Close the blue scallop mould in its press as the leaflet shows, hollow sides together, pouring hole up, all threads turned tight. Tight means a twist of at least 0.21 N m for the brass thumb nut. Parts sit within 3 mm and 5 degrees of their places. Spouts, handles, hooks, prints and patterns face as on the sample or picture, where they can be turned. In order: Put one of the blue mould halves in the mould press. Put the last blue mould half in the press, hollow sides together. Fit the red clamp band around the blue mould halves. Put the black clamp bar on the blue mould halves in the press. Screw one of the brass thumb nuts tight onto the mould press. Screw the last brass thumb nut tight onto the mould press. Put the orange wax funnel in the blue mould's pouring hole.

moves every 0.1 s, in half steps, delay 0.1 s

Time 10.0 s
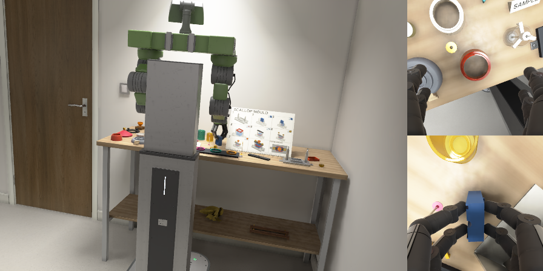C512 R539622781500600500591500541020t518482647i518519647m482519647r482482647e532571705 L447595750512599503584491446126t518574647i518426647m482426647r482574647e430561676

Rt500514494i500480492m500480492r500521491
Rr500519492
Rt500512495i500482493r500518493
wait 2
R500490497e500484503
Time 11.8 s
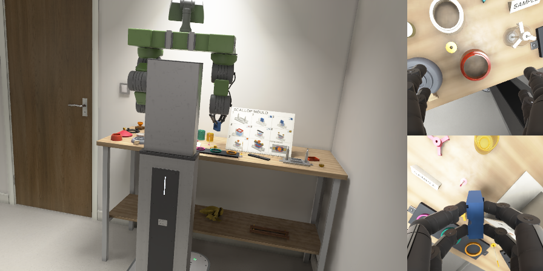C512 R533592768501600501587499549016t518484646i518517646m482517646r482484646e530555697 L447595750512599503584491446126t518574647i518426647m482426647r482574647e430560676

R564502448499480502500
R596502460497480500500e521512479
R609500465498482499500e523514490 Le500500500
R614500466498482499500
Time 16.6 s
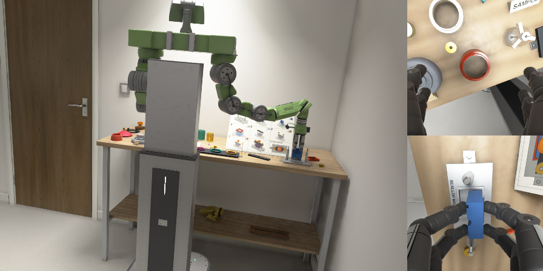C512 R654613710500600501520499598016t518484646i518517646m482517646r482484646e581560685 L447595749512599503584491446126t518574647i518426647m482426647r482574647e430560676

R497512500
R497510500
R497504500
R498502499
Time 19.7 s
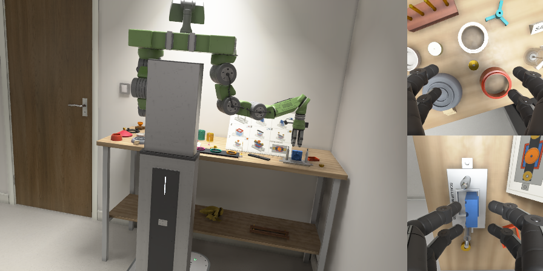C512 R650605714501600501516499599035t518474646i518526646m482526646r482474646e579557686 L441596766508598519585503447098t518558647i518444647m482444647r482556647e431568685

R396496551499468502500 L458506609535496507500t500493500i500504500m500504500r500496500
R500496497500500500500 L498498496500500500500t500492500i500504500m500504500r500496500
L501498498t500491500i500503500m500503500r500497500
Lt500501500i500506500m500506500r500494500
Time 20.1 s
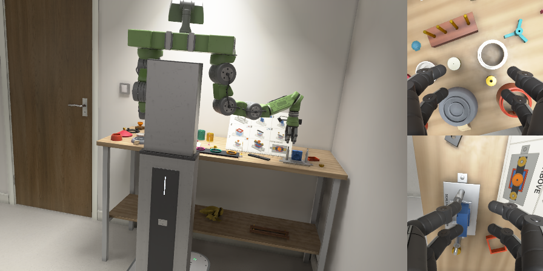C512 R643603719502600501509499600035t518474646i518526646m482526646r482474646e574558687 L438597775506596528585509449081t518550647i518453647m482453647r482547647e431571689

Lt500501500i500507500m500507500r500493500
R496498499 Lt500500499i500506500m500506500r500494500
Lt500495499i500507499m500507499r500493499
R496490499 L494500505503500500500t500496500i500496500m500496500r500504500
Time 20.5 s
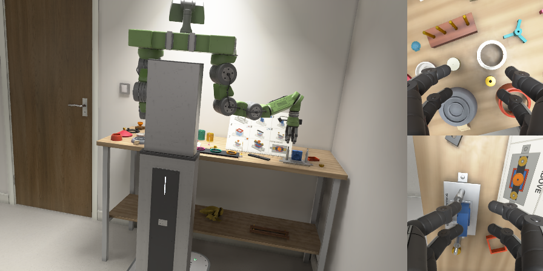C512 R644603718501600501508499600035t518474646i518526646m482526646r482474646e574558687 L438597775506596528585510449072t518548647i518460647m482460647r482540647e431571689

R493482500500498500500 L492500514504500501500
R480482507500494500500 L486500532509498502500
R459492517500488500500 L478502549512498504500
R431506528500482500500 L470504570518498503500
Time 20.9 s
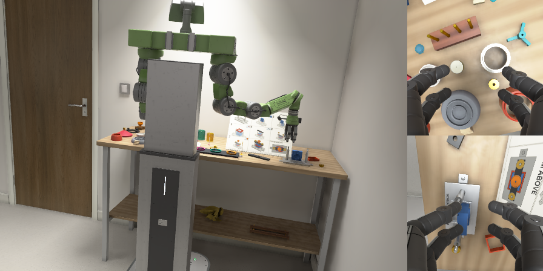C512 R642601719502600501507499600035t518474646i518526646m482526646r482474646e573557687 L437597779505595530585512449071t518544647i518457647m482457647r482543647e431572691

R409514537500476500500 L465506586519496505500
R394512540500470500500 L458506599522496504500
R390504539502468501500 L457506603523496503500
R388500538500468503500 L456506605522498501500
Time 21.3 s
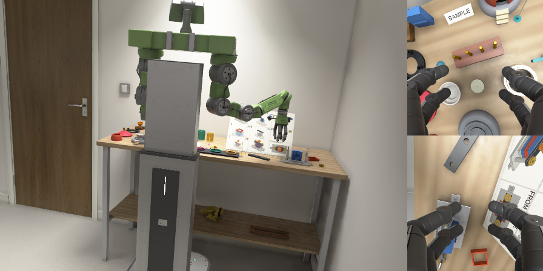C512 R626603726502600501491499600035t518474646i518526646m482526646r482474646e561561687 L430598796502591541586520453071t518544647i518456647m482456647r482544647e431575701

R390500539499470502500 L457504606518500496500
R389500541499468502500 L457504606512500491500
R389500541500468503500 L457504606506500485500
R389500541500468503500 L458506609503502480500e462468599
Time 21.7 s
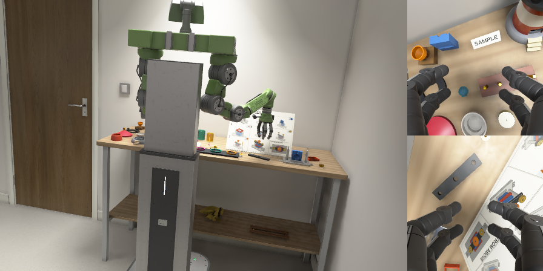C512 R603603734502600501469499595035t518474646i518526646m482526646r482474646e547563684 L422599818503586551587523456071t518544647i518456647m482456647r482544647e428575715

R389500541500470503500 L456506607498504476500
R389500541500468503500 L459508597497506478500
R389498541500468503500 L466510585497504480500
R390500539500468503500 L474516563499502484500
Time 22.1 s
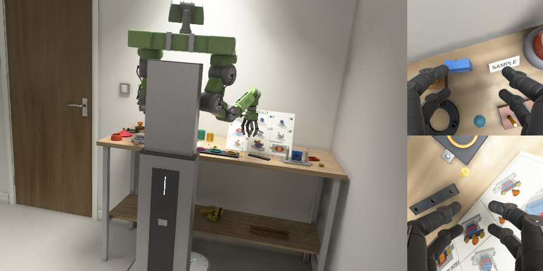C512 R581603743501600502449499586035t518474646i518526646m482526646r482474646e538563681 L414601840517585549588509454071t518544647i518456647m482456647r482544647e420566735

R391498538500468503500 L481516545501502488500
R391498538502468501500 L491516526500502493500
R391498538502470501500 L496512512
R389496537500470503500 L499506502
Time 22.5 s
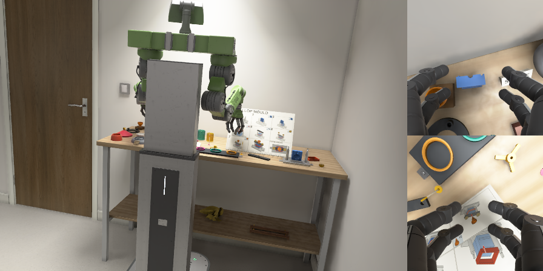C512 R558603751501600502431499572035t518474646i518526646m482526646r482474646e533563680 L410605850526584548588500452071t518544647i518456647m482456647r482544647e414558746

R388494535500468503500
R387490533500468503500 L502498497
R389486531500468503500
R388484528502468501500
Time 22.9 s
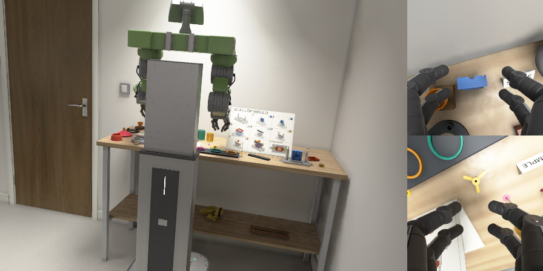C512 R536602759500600502417499556035t518474646i518526646m482526646r482474646e530561684 L409606851526584548588500452071t518544647i518456647m482456647r482544647e414558746

R388486528502468501500
R394486527500470503500
R402486526500474503500
R425490519502480501500
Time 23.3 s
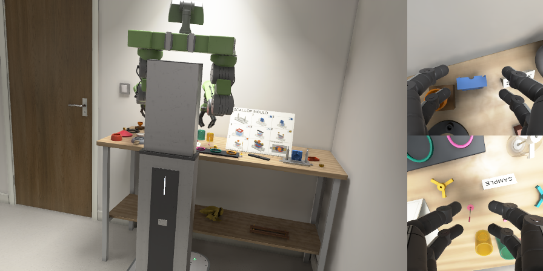C512 R510599766500600501406499534035t518474646i518526646m482526646r482474646e523557693 L409606851526584548588500452071t518544647i518456647m482456647r482544647e414558746

R452494511502486501500
R479496504
hold
R502498497
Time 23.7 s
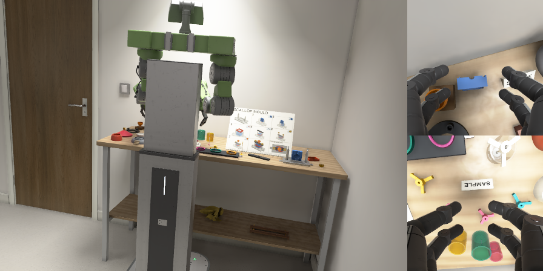C512 R501598768500600502403499526035t518474646i518526646m482526646r482474646e521556695 L409606851526584548588500452071t518544647i518456647m482456647r482544647e414558746

R502498497
hold
hold
R504500498
L501496496
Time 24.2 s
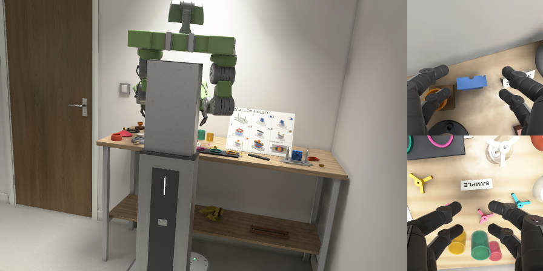C512 R501598769499600502403499526035t518474646i518526646m482526646r482474646e521556695 L409606851526584548588500452071t518544647i518456647m482456647r482544647e414558746

R505498496
hold
hold
L502498497
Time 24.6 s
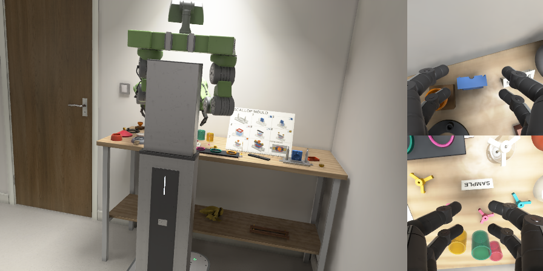C512 R502598768499600502403499526035t518474646i518526646m482526646r482474646e521556695 L409606851526584548588500452071t518544647i518456647m482456647r482544647e414558746

L503498500500496500500e502488501
L504502508500492500500
L505508514500486500500
L508518519500482500500
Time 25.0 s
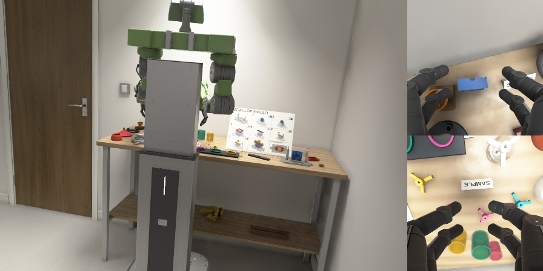C512 R502598768499600502403499526035t518474646i518526646m482526646r482474646e521556695 L409607852524584549589500455071t518544647i518456647m482456647r482544647e414556747

L505522519500484500500
L504530511500490500500
L500530503
L502532497502498501500
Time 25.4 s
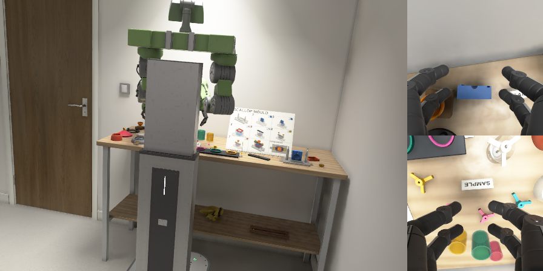C512 R502598769499600502403499526035t518474646i518526646m482526646r482474646e521556695 L410612856520584550593499464071t518544647i518456647m482456647r482544647e416556749

L502526497
L502520497
L502510497
hold
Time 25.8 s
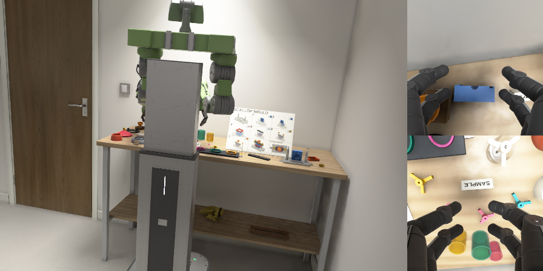C512 R502598768499600502403499526035t518474646i518526646m482526646r482474646e521556695 L410618856519584551593500464071t518544647i518456647m482456647r482544647e416558749

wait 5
L502496497
hold
hold
Lt500498500i500502500m500502500r500498500
Lt500492500i500507500m500507500r500493500
Lt500488500i500512500m500512500r500488500
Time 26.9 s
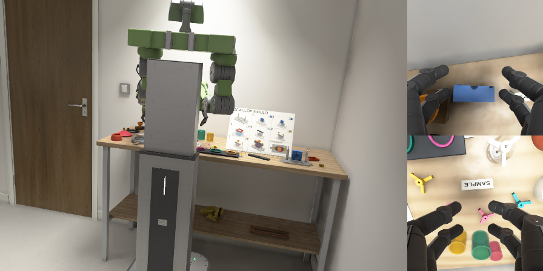C512 R502598768499600502403499526035t518474646i518526646m482526646r482474646e521556695 L410618856519584551593500464071t518543647i518456647m482456647r482544647e416558749

Lt500498500i500504500m500504500r500496500
Lt500493499i500511498m500511498r500489498
Lt500488497i500517496m500518496r500482496
Lt500485497i500520495m500522495r500478495
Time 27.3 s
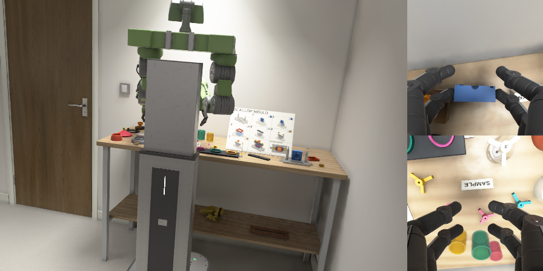C512 R502598768499600502403499526035t518474646i518526646m482526646r482474646e521556695 L410618856519584551593500464053t518535647i518466647m482464647r482536647e416558749

Lt500491498i500513497m500520496r500480496
Lt500508502i500489503m500503500r500497500
Lm500504500r500496500
Lt500508502m500505500
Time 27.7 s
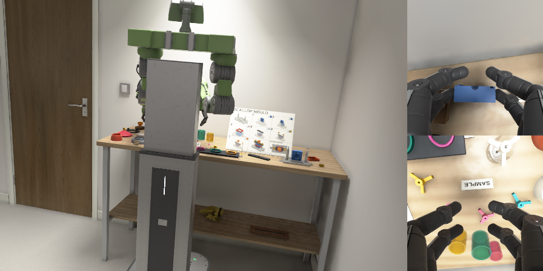C512 R502598768499600502403499526035t518474646i518526646m482526646r482474646e521556695 L410618856519584551593500464026t518523645i518481644m482465647r482535647e416558749

Lm500506500r500494500
Lm500507500r500493500
Lm500508499
L501492496r500492499
L501488496m500509499r500491499
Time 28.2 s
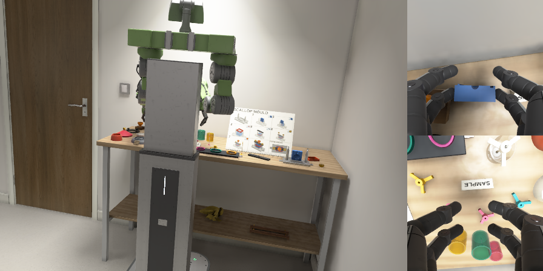C512 R502598768499600502403499526035t518474646i518526646m482526646r482474646e521556695 L410618856519584551593500464047t518531647i518469646m482465647r482535647e416558749

L501474498r500490498
L501462498m500510498
L502444497m500511498r500489498
R502500497 L504432495r500489498
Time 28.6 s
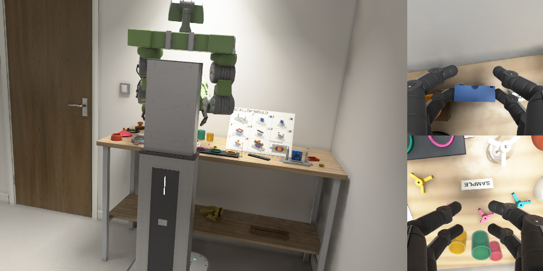C512 R502598769499600502403499526035t518474646i518526646m482526646r482474646e521556695 L410613856519584551593500464047t518531647i518468646m482465647r482535647e416557748

L502418494m500512498r500488498
L503414490500498500500
L507414478498494499500m500513497r500487497
L512418461497490500500m500514497
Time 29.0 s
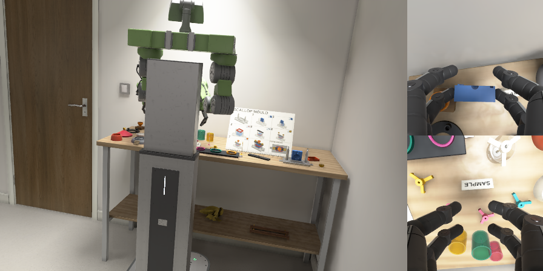C512 R502598769499600502403499526035t518474646i518526646m482526646r482474646e521556695 L410597855519584551594500466047t518531647i518468646m482465647r482535647e417553747

L518424443497484500500r500486497e518508466
L521432426494478501500m500515497e523518457
L525438411494474501500r500485497
L528442403494472501500m500516496r500484497
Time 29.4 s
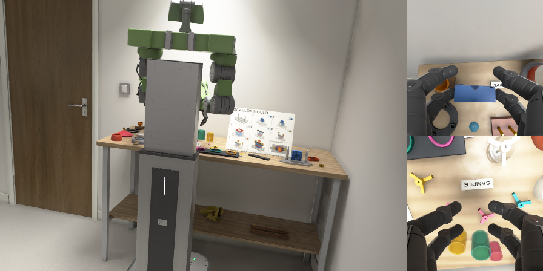C512 R502598769499600502403499526035t518474646i518526646m482526646r482474646e521556695 L413584845513585552597500475047t518531647i518468646m482466647r482535647e420555740

L530446397496470499500
L529446399496470499500r500483496
L528448401497470500500m500517496
L526450407497472500500r500482496
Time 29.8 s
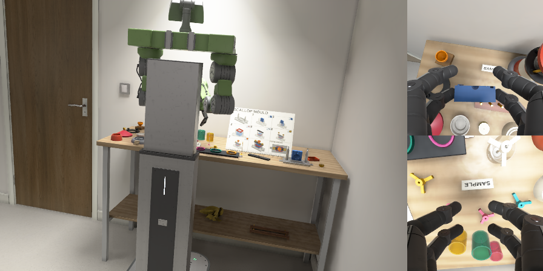C512 R502598768499600502403499526035t518474646i518526646m482526646r482474646e521556695 L418572825503586552600499496047t518531647i518468646m482466647r482535647e425558727

L523456420497476500500m500518496r500482496
L520464435497480500500r500481496
L515476454499486502500m500519496e513496477
L509486469499492502500r500480495e508502489
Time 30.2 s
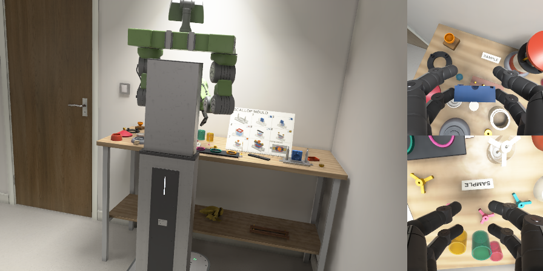C512 R502598768499600502403499526035t518474646i518526646m482526646r482474646e521556695 L422563809493586551599500513047t518531647i518468646m482466647r482534647e430557716

L504494485498496499500m500520495e504502498
L502496494r500479495e502498501
Lm500521495e500498503
Lr500478495
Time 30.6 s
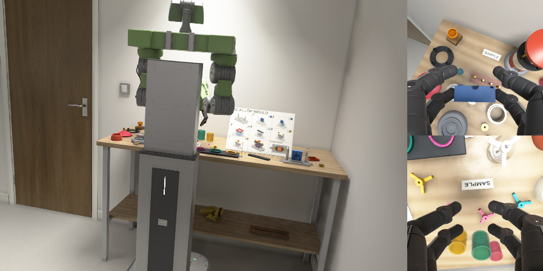C512 R502598769499600502403499526035t518474646i518526646m482526646r482474646e521556695 L423562805491586551599500517047t518531647i518468646m482466647r482534647e430557714

Lm500522495
Lr500477495
Lm500523494r500477494 B499497498
B498491495
Lm500524494r500476494 B497484491
